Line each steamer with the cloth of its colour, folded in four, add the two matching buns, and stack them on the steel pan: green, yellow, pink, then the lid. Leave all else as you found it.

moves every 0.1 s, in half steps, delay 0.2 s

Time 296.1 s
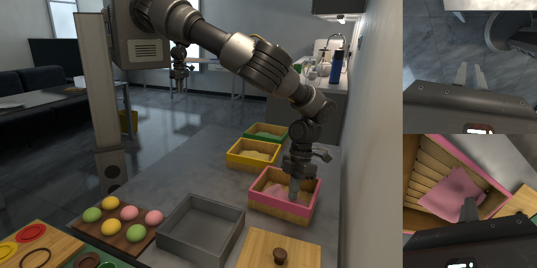C522 R569624419489598482523485404000e535521405 L463584619500600500436499423016e436492668

R500502503499536493500
R500502503498538494500
R500504503498538494500
R500506503497536493500
R500508503497536493500
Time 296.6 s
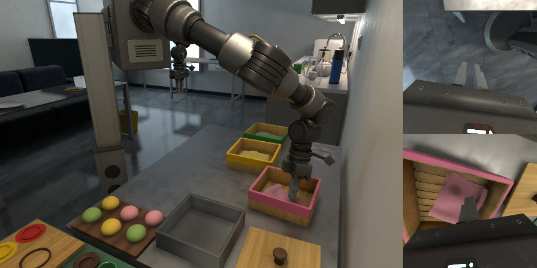C522 R569625420490598484488483402000e534521405 L463584619500600500436499423016e436492668

R500508503499538493500
R500508500499536493500
R500508500498532494500
R500508500499524496500
R501504502500516497500
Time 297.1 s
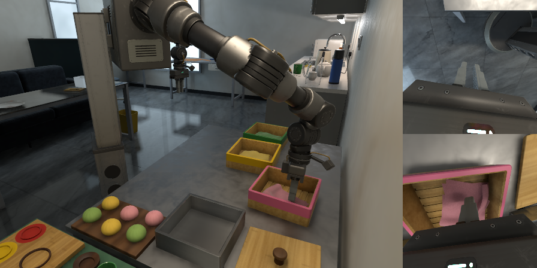C522 R569627420491598485456483412000e533524405 L463584619500600500436499423016e436492668

R500502500499508498500
hold
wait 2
R499502498
R497504497
R494508492
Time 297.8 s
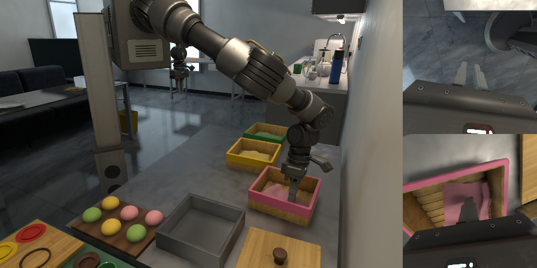C522 R569628420491599485449483416000e533524405 L463584619500600500436499423016e436492668

R494510489
R494512489
R497514493502500499500
R497512497
R499508498
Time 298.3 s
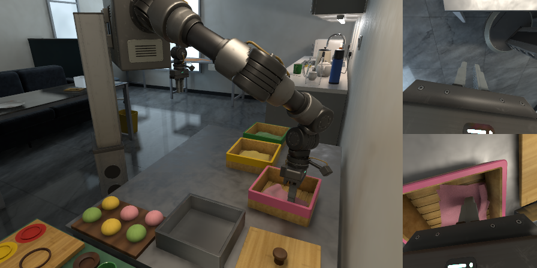C522 R567630418491599485449483416000e532526404 L463584619500600500436499423016e436492668

hold
hold
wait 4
R500502500
hold
R498502501
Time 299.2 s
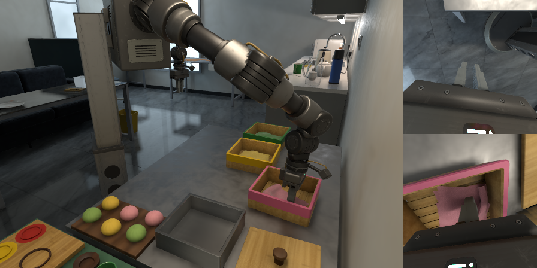C522 R567632418491599486449484415000e531526404 L463584619500600500436499423016e436492668

hold
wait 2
R501500502500500500540
R503500503500500500540
R504500505500500500540
R502500506500500500539
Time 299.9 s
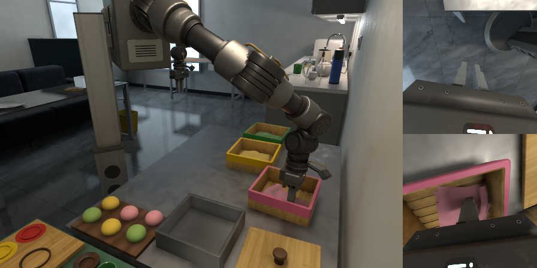C522 R567632418491599486449484415004e532526405 L463584619500600500436499423016e436492668

R502502506
hold
hold
R501506502
hold
hold
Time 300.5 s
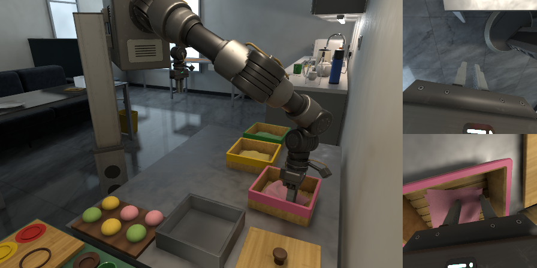C522 R568632419492599486449484415043e532526405 L463584619500600500436499423016e436492668

hold
R500506500498498501500
R500506500498494501500
R503506500500490500500
R504506499500488500500
R503504497498486501500
R503504497498484501500
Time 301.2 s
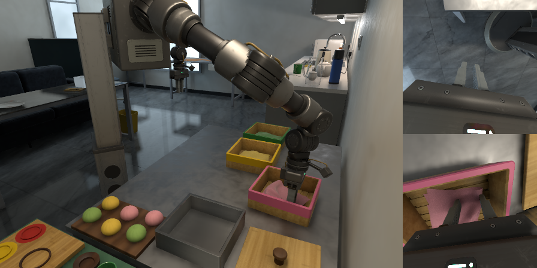C522 R568632419493599486454484412043e532526405 L463584619500600500436499423016e436492668

R506504498500484500500
R507504497500484500500
R506504495498484501500
R506504495497486500500
R505504496499490498500
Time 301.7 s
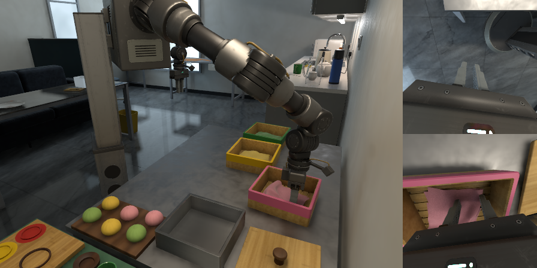C522 R570631418494599485468484407043e532526405 L463584619500600500436499423016e436492668

R505504496500492500500
hold
hold
hold
R500500497
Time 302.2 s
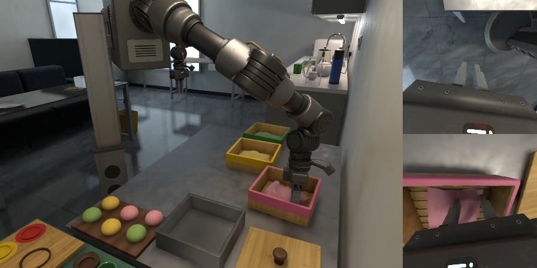C522 R571631418495599485473484405043e532525405 L463584619500600500436499423016e436492668

R499494496497502500500
R501486494497504500500
R502480496500506500500
R503484500506510501500
R504492505511514501500
R508500509514516501500
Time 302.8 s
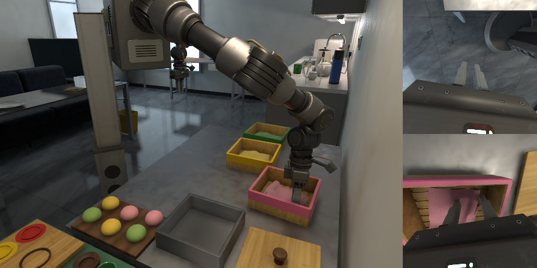C522 R571628417495599486469485406043e532523403 L463584619500600500436499423016e436492668

R511502514515518503500
R515504519515518503500
R516502520516518500500
R514502517513512500500
R508502509508508501500
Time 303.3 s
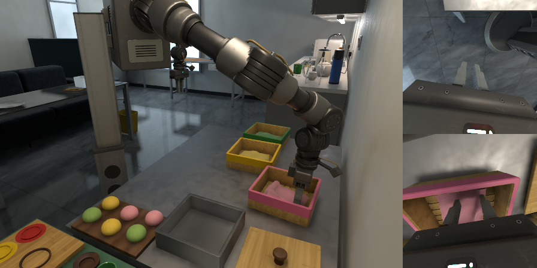C522 R574629421492600500454497411043e533525405 L463584619499600500436499423016e436492668

R505500506
R501500502
hold
hold
R500502500
R503506503501502502500
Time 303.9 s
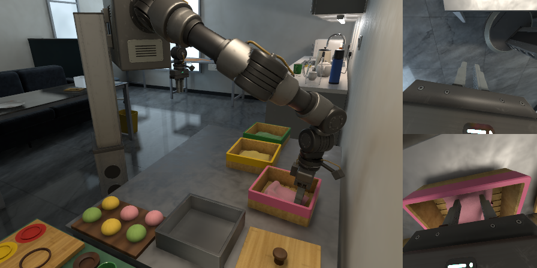C522 R575629423492600504451500413043e533525406 L463584619499600500436499423016e436492668

R504512505
R505514506501504502500
R503512507501504502500
R504508505501502502500
hold
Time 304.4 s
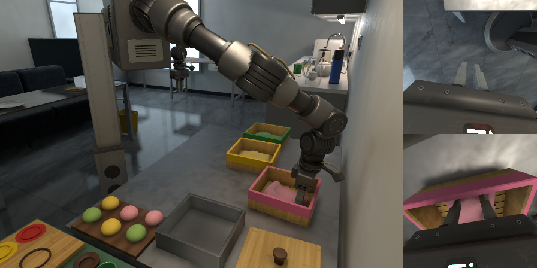C522 R576632424490599506449500414043e535527410 L463584619499600500436499423016e436492668

hold
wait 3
R500502500
hold
R498502501
R500502500
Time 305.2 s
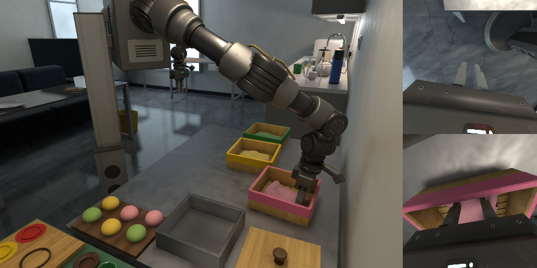C522 R577632424490599506449500414043e535528411 L463584619500600500436499423016e436492668

R500502500
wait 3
R498502501
R494502502
R491502505
R489502506
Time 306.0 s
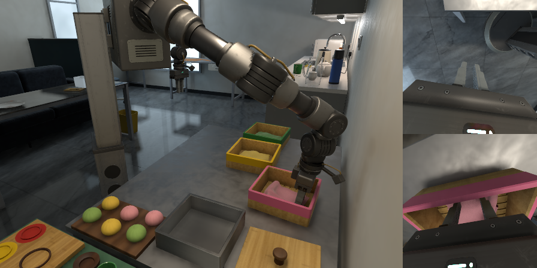C522 R577633424490599506449500414043e535528410 L463584619500600500436499423016e436492668

R488502507
R488502507
R488502507
R486502509
R486502509
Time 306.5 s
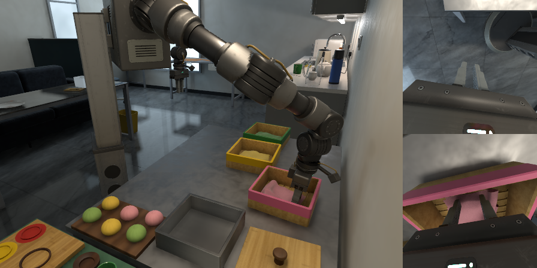C522 R574633426490599506449500414043e533528408 L463584619500600500436499423016e436492668

R488502507
R488502507
R491502508
hold
hold
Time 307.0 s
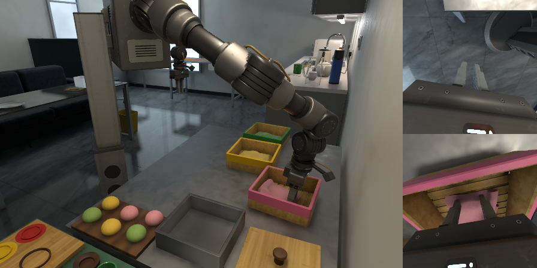C522 R571633428490599506449500414043e532528406 L463584619500600500436499423016e436492668

hold
R498502501
R494502502
R493502503
R491502505
R491502505
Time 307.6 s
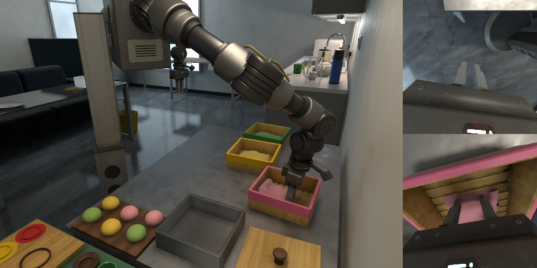C522 R570633429490599506449500414043e531528405 L463584619500600500436499423016e436492668

R491502505
R491502505
R493502503
R494502502
hold
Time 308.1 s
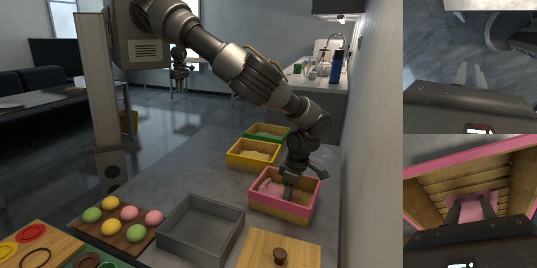C522 R568633430490599506449500414043e530528404 L463584619500600500436499423016e436492668

hold
R498502501
hold
R498500501
R498496501
R500492503497502500500
R500488503
R498490507497500497500
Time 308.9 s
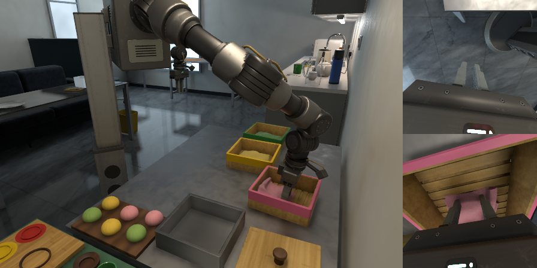C522 R567632430490599505448499414043e530528404 L463584619499600500436499423016e436492668

R493494511498500494500
R490498513497500493500
R489498514495500491500
R490500516497500493500
R492504512496500495500
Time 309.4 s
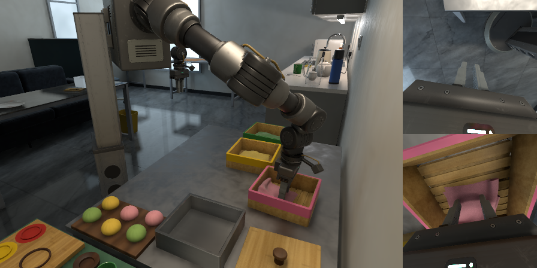C522 R565630433496600502448500415043e528527401 L463584619500600500436499423016e436492668

R494508508496500495500
R495510504
R498506501
R500502500
hold
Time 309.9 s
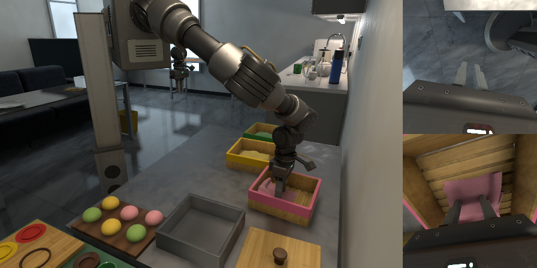C522 R564632435499600500448499415043e527528401 L463584619500600500436499423016e436492668

hold
R500500500
R500502500
hold
R500502500
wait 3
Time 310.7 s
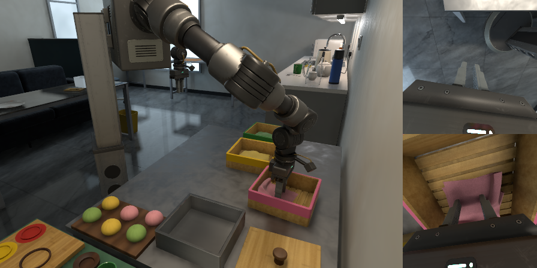C522 R564632435499600500448499415043e527528401 L463584619500600500436499423016e436492668

R502500499
R503502497
R506502495
R509502492
R514502489
R514502489
R516502487
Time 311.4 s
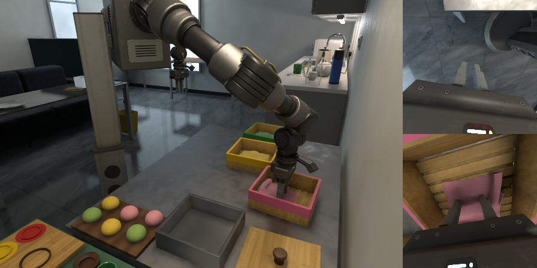C522 R566633433499600500448500415043e528528402 L463584619500600500436499423016e436492668

R516502487
R514502489
R513502487
R513502487
R512502490
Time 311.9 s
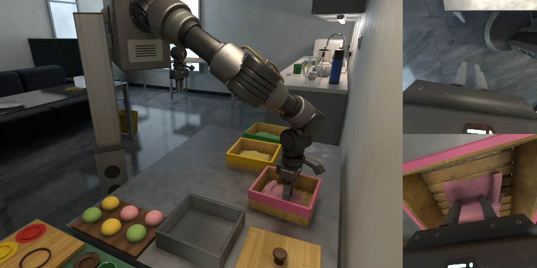C522 R570633430499600500448500415043e529528403 L463584619500600500436499423016e436492668

R509502492
hold
R502502499
hold
hold
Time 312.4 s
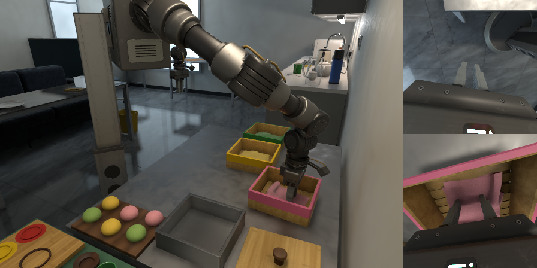C522 R572633429499600500448500415043e529528403 L463584619500600500436499423016e436492668

R500486500499498498526
R500468500
R496442498500494500500
R487422497500486500500
R465410498500476500500
R442414501500470500500
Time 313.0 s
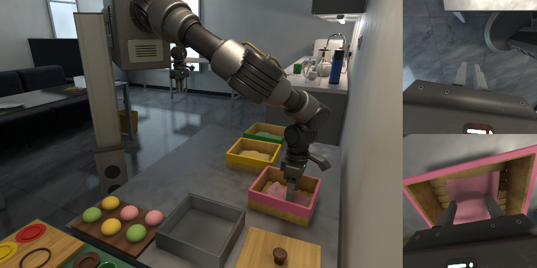C522 R571624428500600500451500413069e528522398 L463584619499600500436499423016e436492668

R428438497500466500500
R426464491501464502500
R425480484501464502500
R425488478501464502500
R423492472501466502500
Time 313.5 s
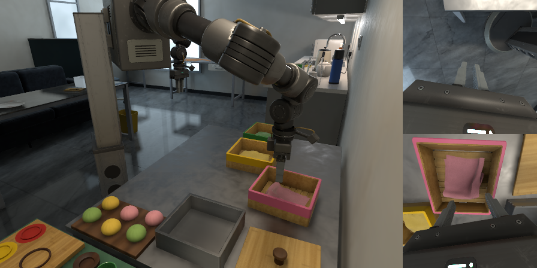C522 R555607427501600500479500402069e520509384 L463584619500600500436499423016e436492668

R421492466500466500500
R420492462500464500500
R419494460501464502500
R420496459501464502500
R417496459500464500500
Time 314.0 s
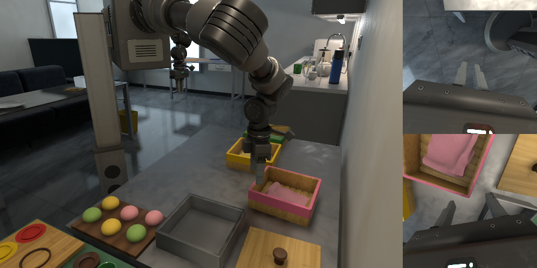C522 R535605419501600500511500401069e510496375 L463584619500600500436499423016e436492668

R418496463500466500500
R417498467500466500500
R415498471500466500500
R415500474500466500500
R415502479501466502500
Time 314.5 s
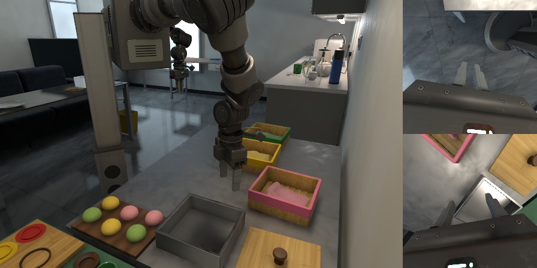C522 R513604409501600500543499410069e504483372 L463584619499600500436499423016e436492668

R413506485501464502500
R410512491500464500500
R408516492500466500500
R405520495500464500500
R407522496502464499500
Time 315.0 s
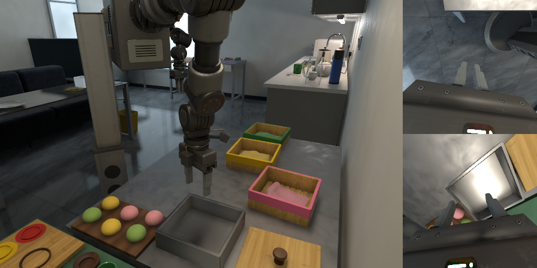C522 R489606404500600500569500428069e503483371 L463584619499600500436499423016e436492668

R405524500502466499500
R413522501499470498500
R433518503499476498500
R457512501500484500500
R480506501500492500500
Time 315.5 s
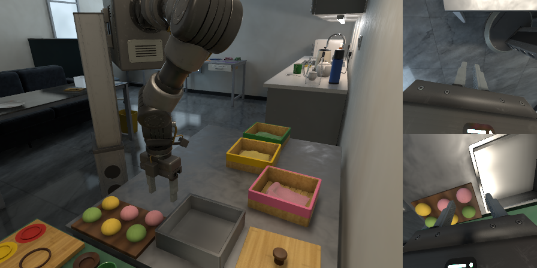C522 R465612403500600500587500452069e499499370 L463584619500600500436499423016e436492668

hold
hold
hold
R500506500500500500497
R502516499
